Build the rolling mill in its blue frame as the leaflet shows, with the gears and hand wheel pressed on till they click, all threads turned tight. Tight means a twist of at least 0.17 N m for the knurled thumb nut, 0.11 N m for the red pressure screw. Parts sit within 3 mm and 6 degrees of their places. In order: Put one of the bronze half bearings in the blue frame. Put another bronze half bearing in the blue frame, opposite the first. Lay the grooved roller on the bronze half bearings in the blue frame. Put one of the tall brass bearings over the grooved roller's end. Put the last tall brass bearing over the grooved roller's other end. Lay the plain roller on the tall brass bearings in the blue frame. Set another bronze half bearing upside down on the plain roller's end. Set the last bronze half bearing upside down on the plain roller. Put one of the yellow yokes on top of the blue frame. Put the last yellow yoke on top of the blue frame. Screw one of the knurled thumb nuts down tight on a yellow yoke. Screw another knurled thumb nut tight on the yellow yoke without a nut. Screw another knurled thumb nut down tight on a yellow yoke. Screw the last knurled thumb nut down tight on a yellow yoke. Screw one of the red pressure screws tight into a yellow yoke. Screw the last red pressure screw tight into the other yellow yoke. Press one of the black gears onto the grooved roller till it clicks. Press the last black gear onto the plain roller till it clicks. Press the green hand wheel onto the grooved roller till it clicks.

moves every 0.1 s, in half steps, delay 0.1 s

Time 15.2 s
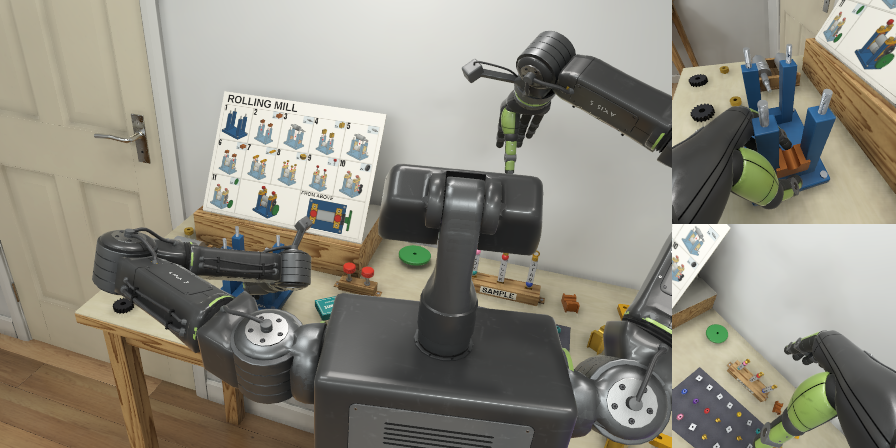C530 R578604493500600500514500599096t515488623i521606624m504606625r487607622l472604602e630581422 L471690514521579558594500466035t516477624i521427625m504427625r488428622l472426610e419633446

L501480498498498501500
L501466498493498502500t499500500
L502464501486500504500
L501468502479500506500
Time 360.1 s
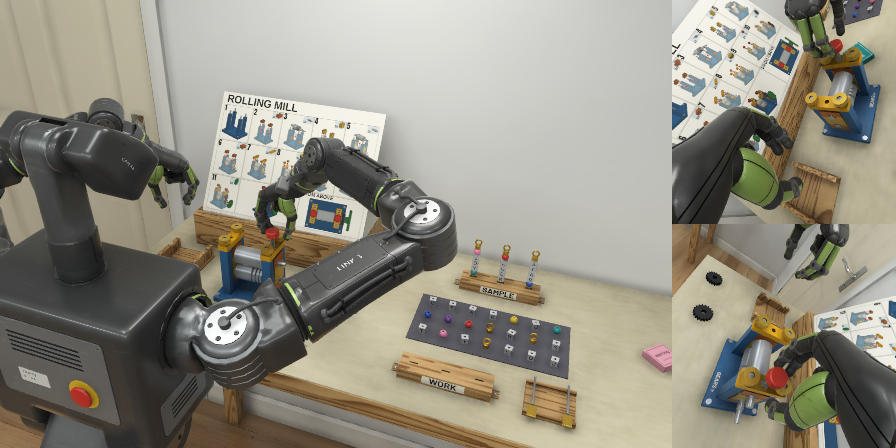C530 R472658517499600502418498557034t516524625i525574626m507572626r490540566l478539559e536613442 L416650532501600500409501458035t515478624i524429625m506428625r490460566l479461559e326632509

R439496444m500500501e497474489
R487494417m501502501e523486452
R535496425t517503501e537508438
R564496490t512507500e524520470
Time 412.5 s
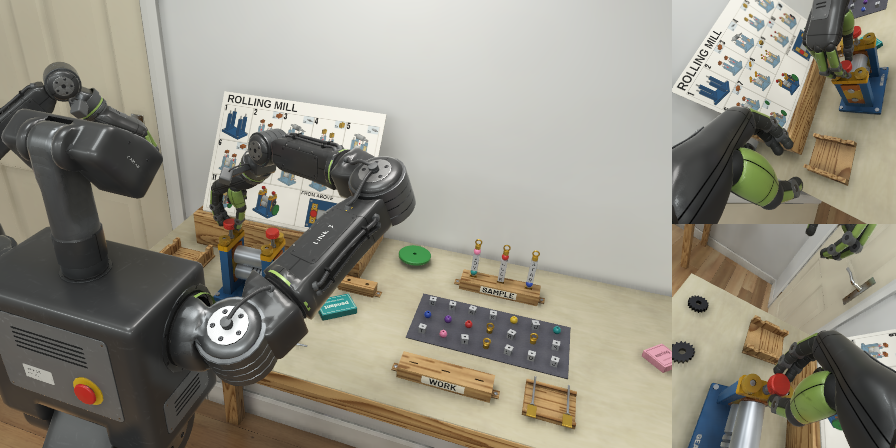C530 R447658523499600501418499557023t515530625i524568626m506568626r490540566l479539560e521605456 L394635542500600500409500458035t515478624i524429625m506428625r490460566l479461559e317629502

R501498496500524500500t503527488i497482494m499484493r500500497
R501498496502528501500t504528488i497482494m499484493r500500497l501500497e487462488
R501496496502524501500t505527489r500500497
R503496497t507527489r500500497l501501498
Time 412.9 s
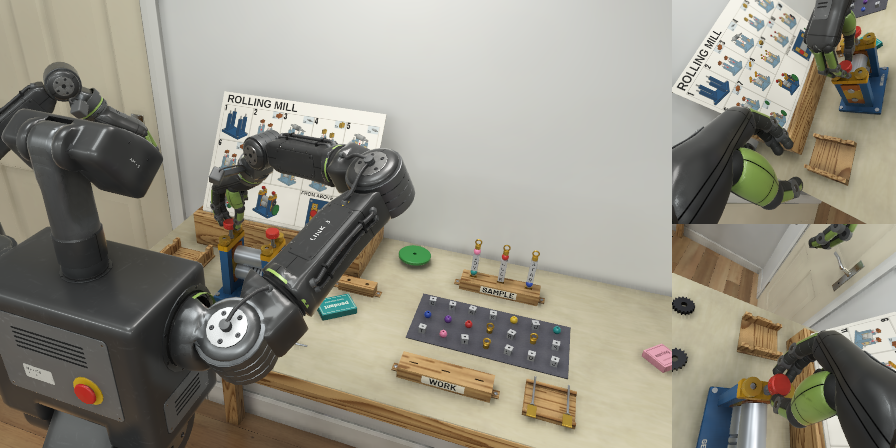C530 R446659522499600500428500570019t512532624i524566626m505566625r490540562l479540556e519599454 L394635542500600500409500458035t515478624i524429625m506428625r490460566l479461559e317629502

Rt509527489r500500497l500500498
hold
Rr500501498l500500498
R503496497500506500500
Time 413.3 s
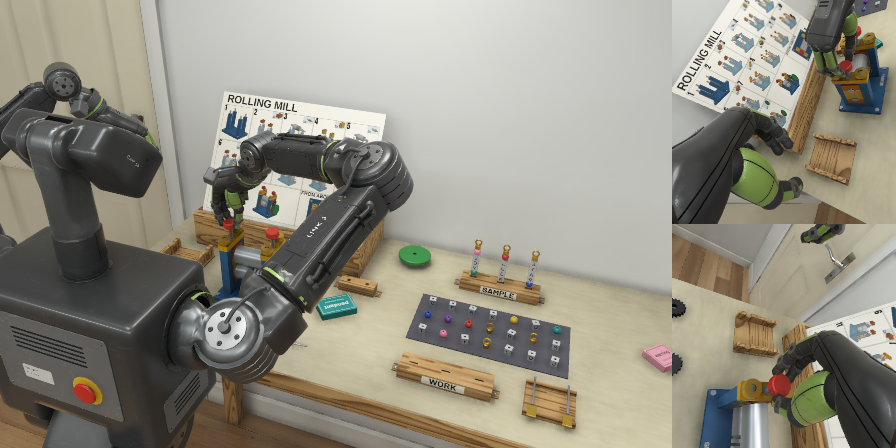C530 R446659522499600500432499573018t511532624i525565625m505566625r491540559l479540554e519597454 L394635542500600500409500458035t515478624i524429625m506428625r490460566l479461559e317628502

R501496496500516500500
R501496496501516498500t510527489i496483494r499501499l500501499
R501496496501510498500
R501496496500504500500
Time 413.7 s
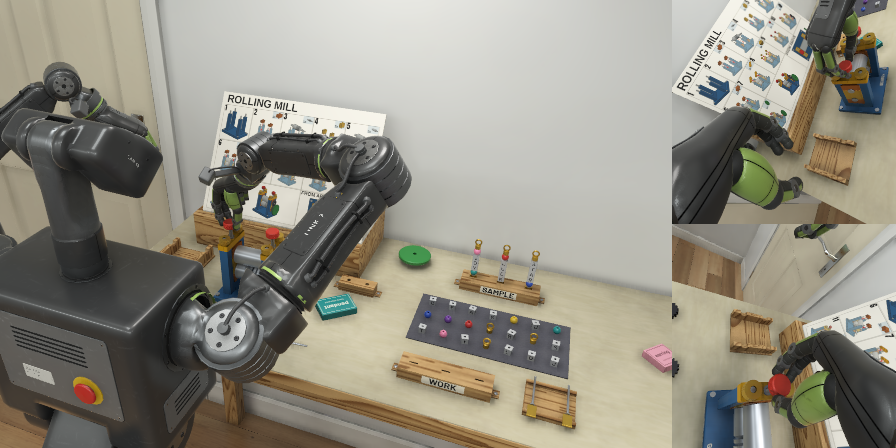C530 R446659522499600500437499578018t511532624i525565625m505566625r490541557l479540552e517595453 L394635542500600500409500458035t515478624i524429625m506428625r490460566l479461559e317628502

Rt511528489r500501499l500501499
hold
R501496496500496500500t506515496i498491498m500492498
R501496498500490500500t499500500i500499500m500499500r500499501l500499501
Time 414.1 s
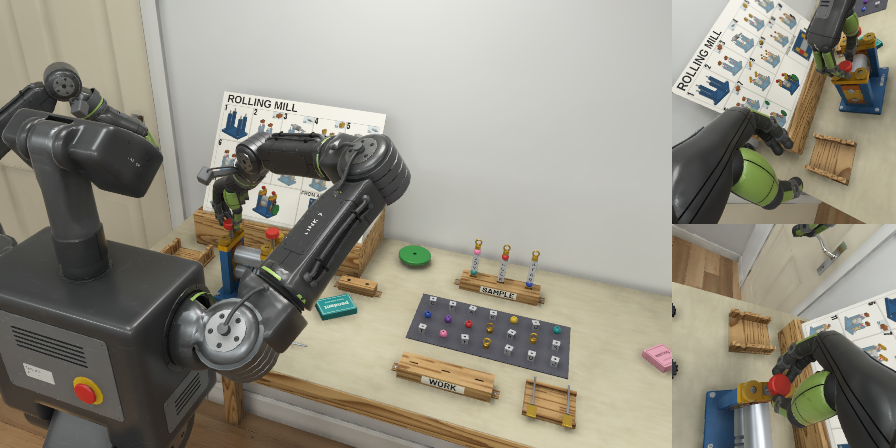C530 R446659522499600500438499579018t511532624i525565625m505566625r490542556l478542551e517594453 L394635542500600500409500458035t515478624i524429625m506428625r490460566l479461559e317628502

R501494498500484500500t500498500i500502500m500502500
R501494498500482500500t500496500i500504500m500504500
R501496498500482500500t501490499i499509499m500509499r500499502l501500502
R500498500500482500500t503490500m501509500r500499504l501499504
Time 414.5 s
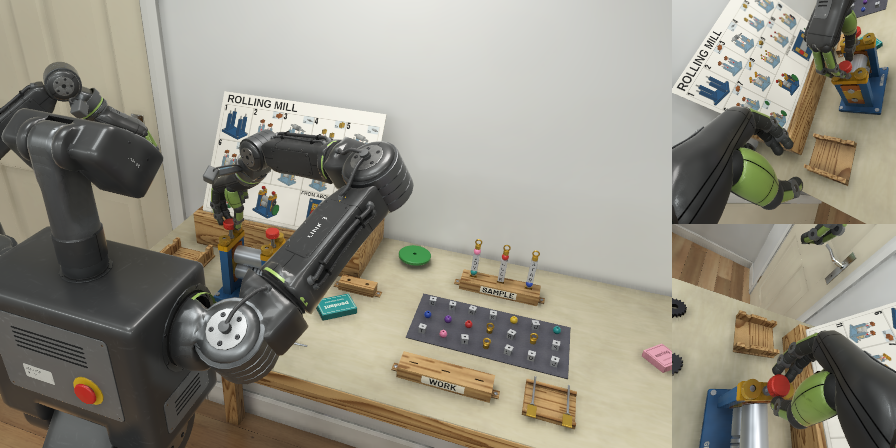C530 R446658522499600500430500572024t511529624i526568626m505568626r490541557l478541552e519598454 L394635542500600500409500458035t515478624i524429625m506428625r490460566l479461559e317628502

R498492499500486500500t503494500i499503500m501503500
R501480498l500500503
R501470496i499499500r500500502l500500503e495488496
R501464496m500499500r500500502l500500502e493482494
